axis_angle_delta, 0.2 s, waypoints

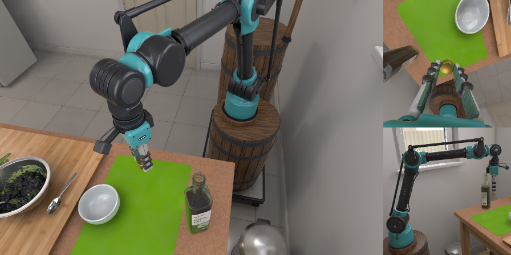R 812 -313 205, 0 0 -100, -61 -79 0, 31. Camera 1104 -114 710, -64 -14 -75, -20 98 -1

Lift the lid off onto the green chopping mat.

position: -0.1 0.0 -6.4; rotation: 0.04 0.03 -1.00 1.5; gripper: 0.0
